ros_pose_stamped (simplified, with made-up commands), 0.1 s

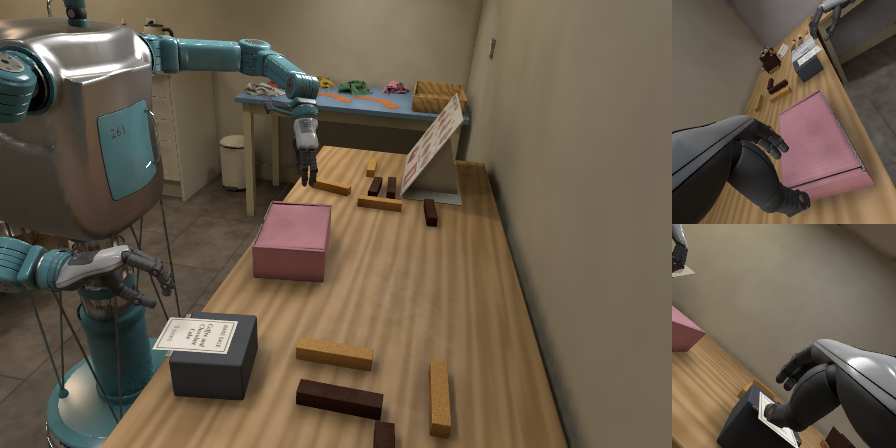R 376 -380 121, 72 14 -68, 68 6 73, 31, tips 15 24 124, 21 70 125, 4 70 125. L 521 105 159, -1 -1 -100, -42 91 0, 60, tips 15 -10 125, 21 -84 125, 4 -85 125. Base. Camera 722 -946 576, -9 88 -46, 99 13 5
right_pose: {position: {x: 0.3758, y: -0.3797, z: 0.1214}, orientation: {x: 0.608, y: 0.687, z: 0.315, w: 0.243}}
right_gripper: {position: 0.0311}
right_thumb: {thumb_x: 0.0152, thumb_y: 0.0238, thumb_z: 0.1239}
right_index: {index_x: 0.0213, index_y: 0.0699, index_z: 0.1252}
right_middle: {middle_x: 0.0040, middle_y: 0.0700, middle_z: 0.1251}
left_pose: {position: {x: 0.5208, y: 0.1053, z: 0.1594}, orientation: {x: 0.214, y: -0.977, z: 0.003, w: 0.005}}
left_gripper: {position: 0.0600}
left_thumb: {thumb_x: 0.0149, thumb_y: -0.0096, thumb_z: 0.1246}
left_index: {index_x: 0.0211, index_y: -0.0845, index_z: 0.1252}
left_middle: {middle_x: 0.0040, middle_y: -0.0846, middle_z: 0.1254}
base: {forward: 0.0000, left: 0.0000, turn_left: 0.000}

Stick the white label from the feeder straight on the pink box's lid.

right_pose: {position: {x: 0.3462, y: -0.4067, z: 0.1079}, orientation: {x: 0.601, y: 0.682, z: 0.328, w: 0.258}}
right_gripper: {position: 0.0315}
right_thumb: {thumb_x: 0.0153, thumb_y: 0.0235, thumb_z: 0.1240}
right_index: {index_x: 0.0213, index_y: 0.0701, index_z: 0.1252}
right_middle: {middle_x: 0.0040, middle_y: 0.0700, middle_z: 0.1249}
left_pose: {position: {x: 0.5212, y: 0.1052, z: 0.1589}, orientation: {x: 0.214, y: -0.977, z: 0.003, w: 0.006}}
left_gripper: {position: 0.0602}
left_thumb: {thumb_x: 0.0147, thumb_y: -0.0093, thumb_z: 0.1246}
left_index: {index_x: 0.0211, index_y: -0.0847, index_z: 0.1252}
left_middle: {middle_x: 0.0040, middle_y: -0.0844, middle_z: 0.1254}
base: {forward: 0.0000, left: 0.0001, turn_left: 0.000}
